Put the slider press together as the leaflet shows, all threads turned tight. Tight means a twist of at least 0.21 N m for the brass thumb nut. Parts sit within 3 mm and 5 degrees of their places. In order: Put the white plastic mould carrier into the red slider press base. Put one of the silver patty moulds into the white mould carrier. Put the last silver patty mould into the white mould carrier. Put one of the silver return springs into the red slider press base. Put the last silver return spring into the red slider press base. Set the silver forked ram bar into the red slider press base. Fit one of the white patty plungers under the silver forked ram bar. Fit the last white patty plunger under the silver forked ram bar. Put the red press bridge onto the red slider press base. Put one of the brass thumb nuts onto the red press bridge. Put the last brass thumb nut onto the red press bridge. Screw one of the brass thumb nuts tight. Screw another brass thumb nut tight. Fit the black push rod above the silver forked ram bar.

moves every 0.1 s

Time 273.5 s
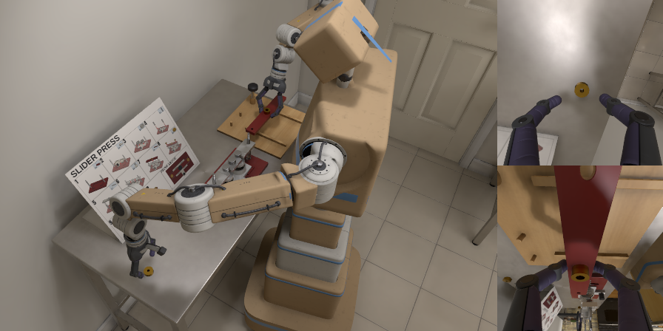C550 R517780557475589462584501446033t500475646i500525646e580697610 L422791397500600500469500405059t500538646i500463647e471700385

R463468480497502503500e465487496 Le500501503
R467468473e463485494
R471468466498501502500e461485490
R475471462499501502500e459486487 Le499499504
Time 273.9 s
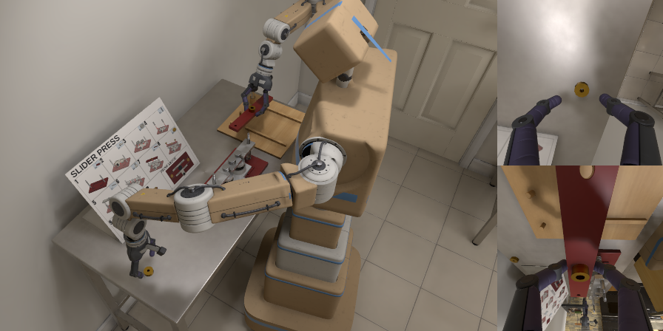C550 R503769545472587460583501444033t500475646i500525646e565691607 L422791397500600500469500405059t500538646i500463647e471700385

R479473458e458484484
R481474455e456482479
R485478454e456484473
R487479453500499500500e458484470
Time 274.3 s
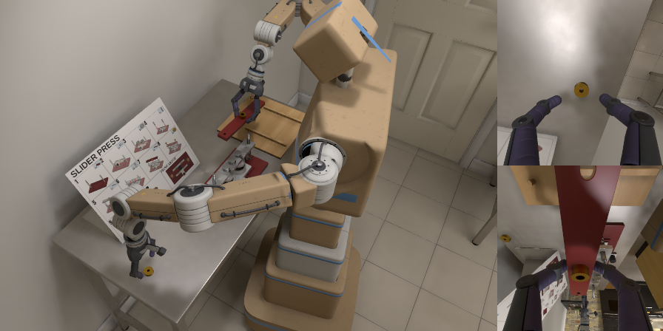C550 R494760526472587461583502444033t500475646i500525646e546684599 L422791397500600500469500405059t500538646i500463647e471699385

R489481452501499499500e458483464
R491483451501499498500e460485460
R491486449501499498500e462487455
R491490450502498498500e466490453
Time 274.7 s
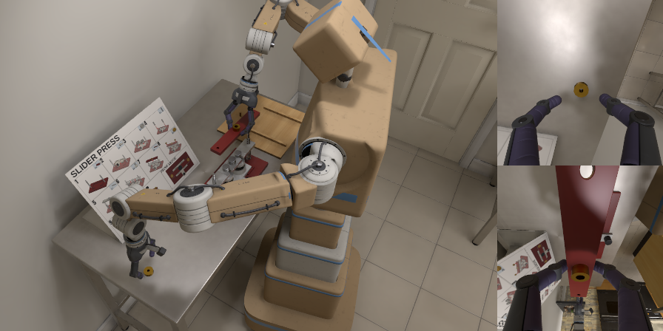C550 R489755504475589462584500445033t500475646i500525646e528678582 L422791397500600500469500405059t500538646i500463647e471699385

R492496454502498499500e472495454
R493501458501498499500e477500457
R496507475501499499500e486504473
R499510490e492509487
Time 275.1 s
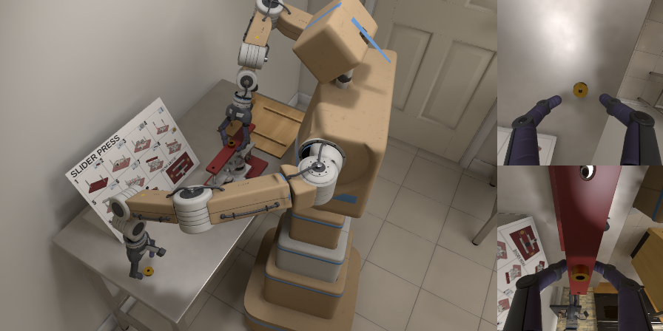C550 R486758489479591464585500447033t500475646i500525646e518677564 L422791396500600500469500405059t500538646i500463647e471699385

R501507500e497508497
Re499504500
hold
hold
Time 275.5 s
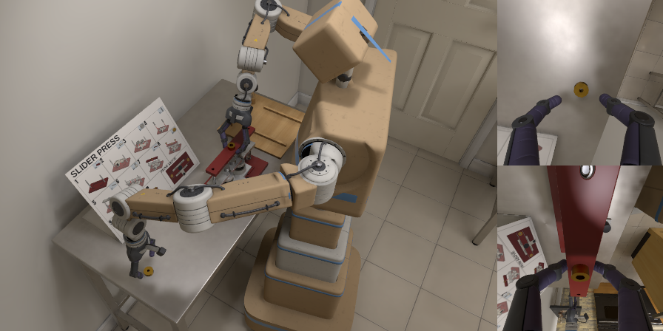C550 R486759489478591464585500447033t500475646i500525646e517679563 L422791397500600500469500405059t500538646i500463647e471699385

hold
hold
R503496502
hold
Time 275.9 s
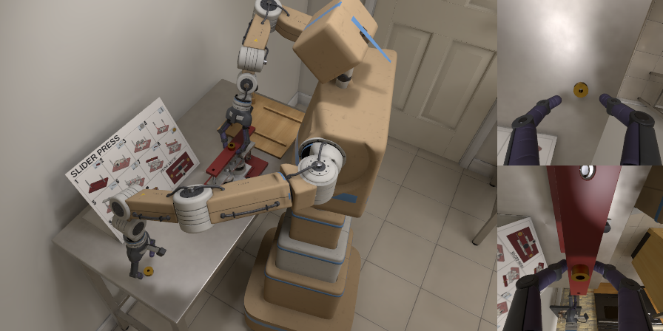C550 R486759489478591464585500447033t500475646i500525646e517679563 L422791397500600500469500405059t500538646i500463647e471699385

hold
hold
R501497502499500500500
R501498502498500501500
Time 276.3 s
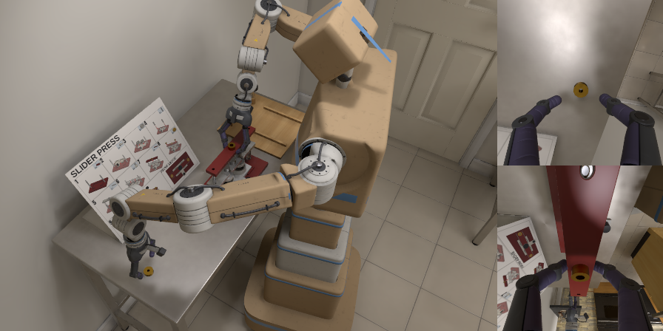C550 R486760489478590463585499447033t500475646i500525646e517680564 L422791397500600500469500405059t500538646i500463647e471699385

R501500502
R502501501499500501500
R502501501
R502502501
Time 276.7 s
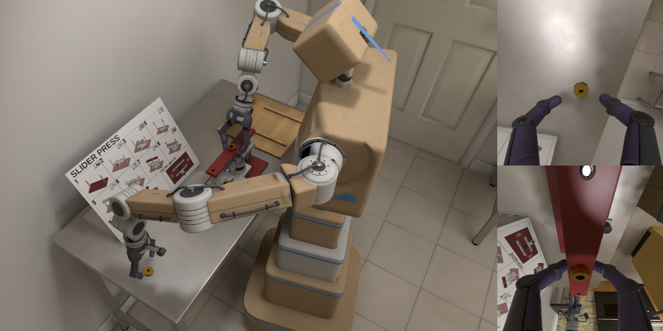C550 R486762489477590462585499447033t500475646i500525646e517681565 L422791397500600500469500405059t500538646i500463647e471699385

R502502501
R502502501
R502502501
R502502501
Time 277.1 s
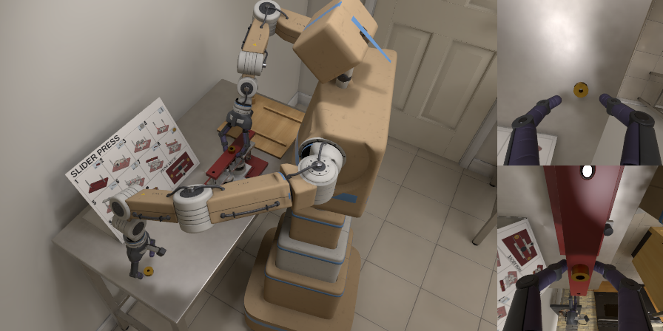C550 R486764489477590462585499447033t500475646i500525646e517683565 L422791397500600500469500405059t500538646i500463647e471699385

R502502501
R502502501
R502502501e499502497
R502501501e499502497
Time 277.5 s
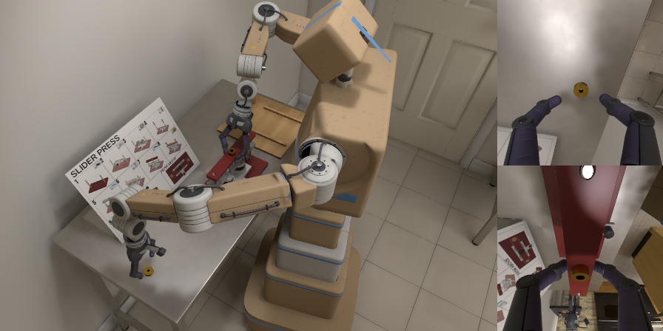C550 R486767489477590462585499447033t500475646i500525646e516685565 L422791397500600500469500405059t500538646i500463647e471699385

R502501501e500502500
R502502501e499504498
R502502501e499504498
R502500501e500502500
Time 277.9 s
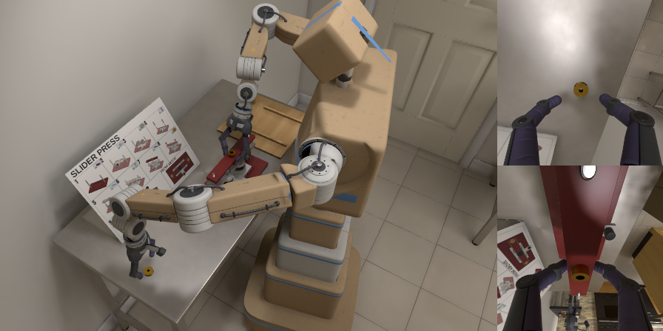C550 R486769489477590462585500447033t500475646i500525646e516686564 L422791397500600500469500405059t500538646i500463647e471699385

Re500502500
hold
hold
hold
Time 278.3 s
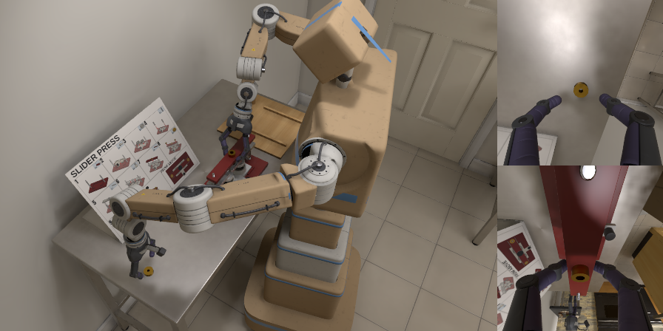C550 R486769489477590462585499447033t500475646i500525646e516687565 L422791397500600500469500405059t500538646i500463647e471699385

R502501501t500514496i500480493 L503505499t500495501i500505500
R501502501t500499500i500499500 L502512498
R502501501t500498500i500502500 L502514499t500495500i500505500
R502499501t500496500i500503500 L502512500t500495500i500505500
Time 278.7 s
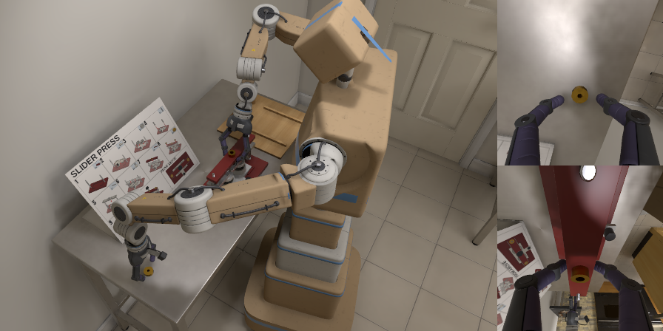C550 R486769489477590462585499447038t500473646i500527647e516687565 L422797396500600500469500405049t500533646i500467647e471702387

R502489502t500490500i500510500 L502510500t500495500i500505500
R503479504t500488500i500511500 L502509500t500495500i500505500
R505475505500501500500t500492500i500508500 L503504500t500495500i500505500
R503475506500503501500t500497500e506481504 Lt500495500i500505500
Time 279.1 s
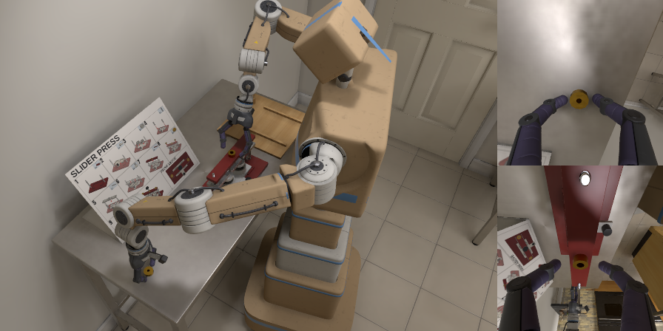C550 R487761490476590462584500446059t500462646i500537647e517683566 L422800396500600500469500405036t500526646i500473647e471705388

R497481511499508501500i500501500 Lt500495500i500505500
R490489518498514502500 Lt500495500i500505500
R482497526498517503500 Lt500495500i500505500
R477504532498517504500 Lt500495500i500506500
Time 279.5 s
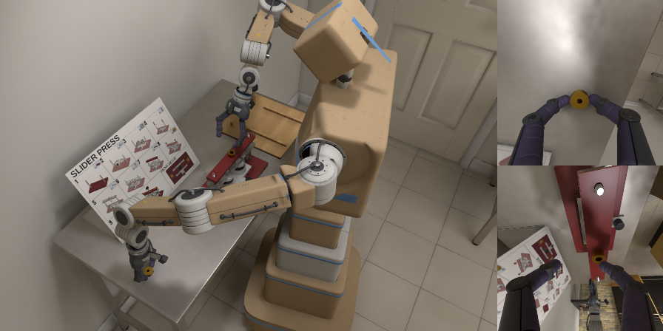C550 R481758499466588466572501430060t500462646i500538647e521679571 L422800396500600500469500405027t500521647i500478647e471705388

R472509535498517504500 Lt500496498i500505498
R469512537498518503500 Lt500491496i500514495
R468514537499517503500e504512510 Lt500486494i500522491
R467515536499516504500 Lt500485494i500523491
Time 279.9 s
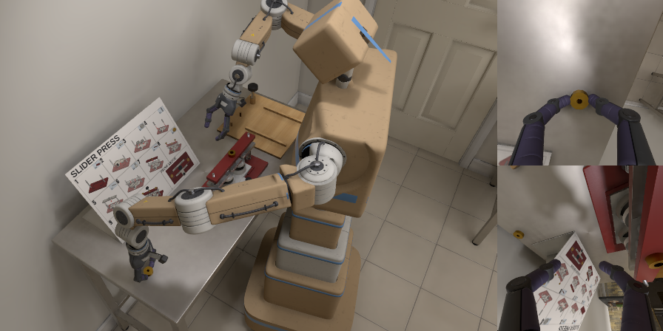C550 R466764515455585474552502415060t500462646i500538647e523685578 L422800396500600500469500405024t500520645i500479646e471705388

R467517535499516504500
R467518534499516504500
R466518533499516504500
R465519532499516504500
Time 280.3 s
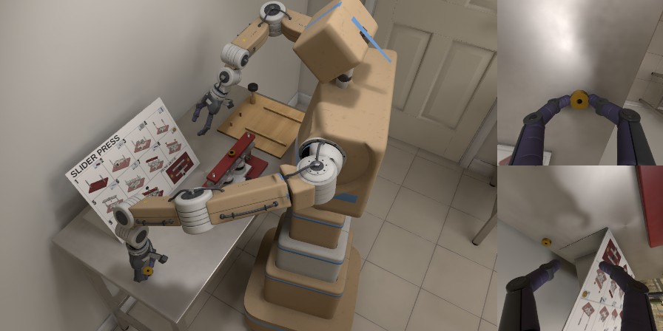C550 R451772530446583484530502405060t500462646i500538647e524692579 L422800396500600500469500405024t500520645i500479646e471705388

R465521531499517504500
R465521528499517504500e490520484
R464522526499518505500e487521477
R467521522499517505500
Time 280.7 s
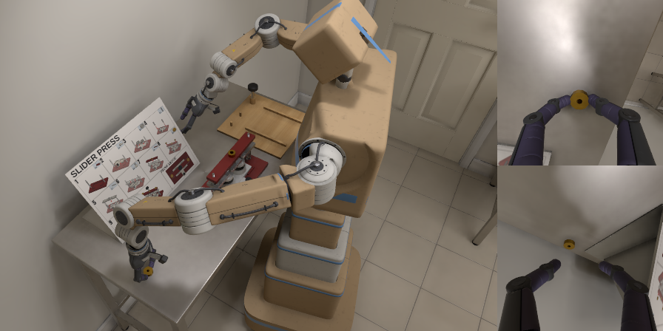C550 R435782542440580498505501400060t500462646i500538647e520701574 L422800396500600500469500405024t500520645i500479646e471705387

R473521517499517505500
R480520510499515504500 L503498501
R487517504500510503500
R494513501500505502500
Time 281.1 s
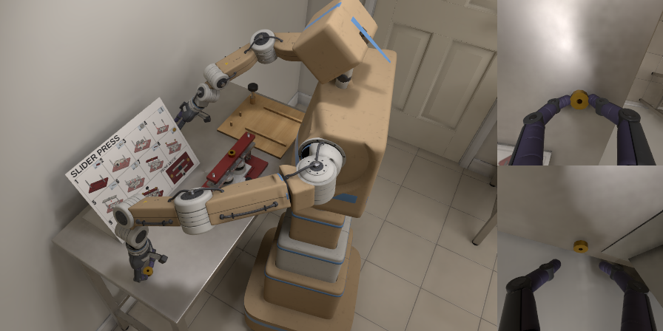C550 R426791547437577508487500401060t500462646i500538647e517710564 L422800396500600500469500405024t500520645i500479646e471705388

R499507500
hold
R502499499
hold
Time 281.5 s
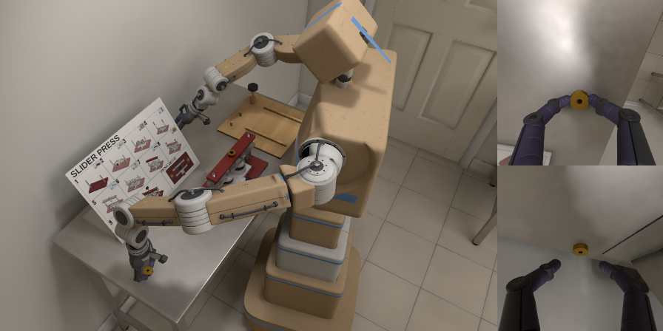C550 R426792546437577509486500401060t500462646i500538647e516712562 L422800396500600500469500405024t500520645i500479646e471705388

hold
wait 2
L504497501
R502498500
hold
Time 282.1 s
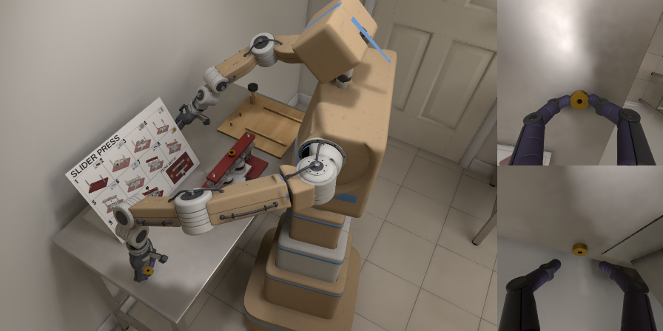C550 R426792546437577509486500401060t500462646i500538647e516712562 L422800396500600500469500405024t500520645i500479646e471705387

hold
hold
L504488502501497500500
L507477505503493501500
L516470516505486504500
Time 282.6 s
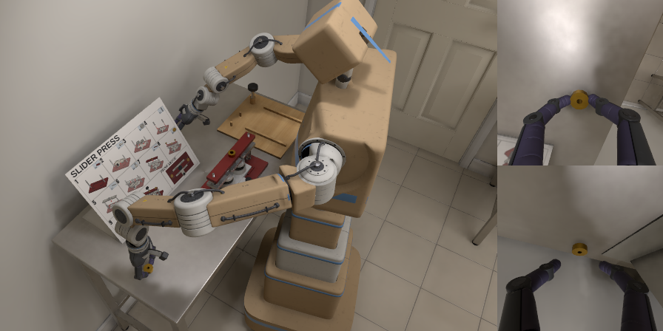C550 R426792546437577509486500401060t500462646i500538647e516712562 L422797397500600501472501404024t500520645i500479646e472702383

L524467527507480506500
L528465535508480507500
L530467539507481506500e508489481
L530471540506483504500
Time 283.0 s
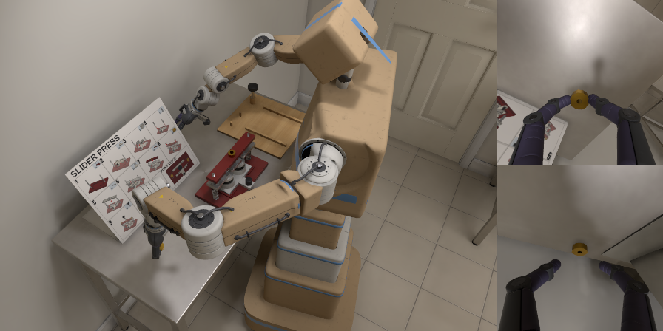C550 R426792546437577509486500401060t500462646i500538647e516712562 L431784408488599509498509400024t500520645i500479646e478696368

L531472542505484502500
Re499502497 L531474541504485500500e493485514
L531474542504485499500e490475524
L531475542503485497500e489470532
